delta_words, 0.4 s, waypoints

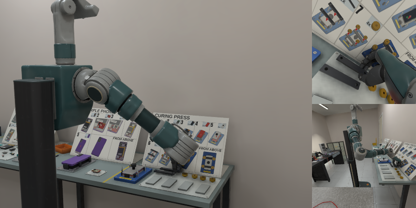R 98 541 1481, 0 100 -1, 43 1 90, 13, tips 15 33 124, 24 61 125, 6 61 126, -10 40 64, -21 39 58. Base. Camera 561, 0 14 99, 100 0 0

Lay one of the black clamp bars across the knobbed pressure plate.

R left 1 up 35 close 13t503526489i498489496m499487494r500500495l501500496 B500500500
